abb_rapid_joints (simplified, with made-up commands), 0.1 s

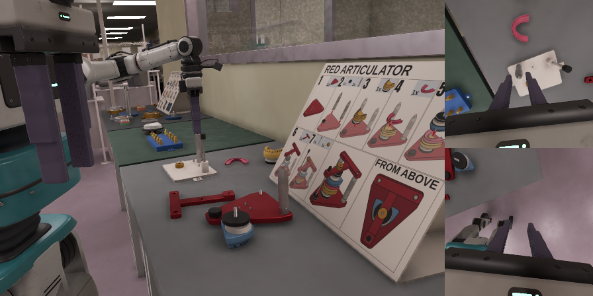R joints -27 122 50 120 124 -91 52, 345 -275 1138, 0 0 -100, -3 -100 0, 43. L joints 115 89 -105 113 94 -100 38, 351 451 1027, 0 0 -100, 25 -97 0, 34. Torso joints 405. Base. Camera 557 -610 1238, -11 96 -25, 99 10 -7
T_ROB_R: MoveAbsJ [-27.2,122.2,50.2,119.6,123.6,-91.1,52.4], v10, fine, tool0;
T_ROB_R: g_MoveTo 42.8;
T_ROB_L: MoveAbsJ [115.4,89.3,-104.8,112.5,94.5,-99.7,38.2], v10, fine, tool0;
T_ROB_L: g_MoveTo 33.6;
Set_torso [404.6];
Set_base [0.0,0.0,0.0];

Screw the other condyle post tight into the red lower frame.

T_ROB_L: MoveAbsJ [111.6,90.1,-106.7,113.3,92.0,-94.6,37.9], v200, fine, tool0;
Set_base [-0.1,0.0,0.0];
